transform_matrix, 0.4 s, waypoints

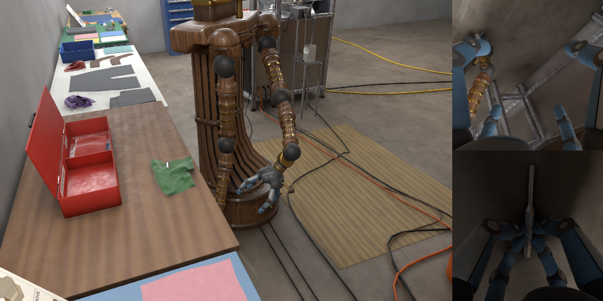R 126 -464 18, 0 0 -100, 100 0 0, 18, tips 0 -17 178, 21 2 178, 2 20 178, -17 -1 177. L 406 -545 594, -44 -40 -81, 70 -72 -2, 160, tips 0 89 179, 90 0 179, 0 -90 179, -90 0 179. Base. Camera 958 -1677 1599, -46 73 -51, 86 51 -3
right matrix: -0.001 1.000 -0.001 0.126 1.000 0.001 0.005 -0.464 0.005 -0.001 -1.000 0.018; gripper: 0.018; thumb: 0.000 -0.017 0.178; index: 0.021 0.002 0.178; middle: 0.002 0.020 0.178; ring: -0.017 -0.001 0.177
left matrix: 0.571 0.695 -0.436 0.406 0.572 -0.719 -0.395 -0.545 -0.588 -0.024 -0.808 0.594; gripper: 0.160; thumb: 0.000 0.089 0.179; index: 0.090 0.000 0.179; middle: 0.000 -0.090 0.179; ring: -0.090 0.000 0.179
base: 0.000 0.000 0.000

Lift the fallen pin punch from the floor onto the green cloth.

right matrix: -0.001 1.000 -0.002 0.125 1.000 0.001 0.002 -0.463 0.002 -0.002 -1.000 0.019; gripper: 0.002; thumb: 0.000 -0.013 0.176; index: 0.016 -0.001 0.176; middle: -0.001 0.012 0.175; ring: -0.014 0.002 0.176
left matrix: 0.571 0.695 -0.437 0.406 0.573 -0.718 -0.394 -0.545 -0.588 -0.025 -0.809 0.594; gripper: 0.159; thumb: 0.000 0.090 0.179; index: 0.090 0.000 0.178; middle: 0.000 -0.089 0.178; ring: -0.090 0.000 0.178
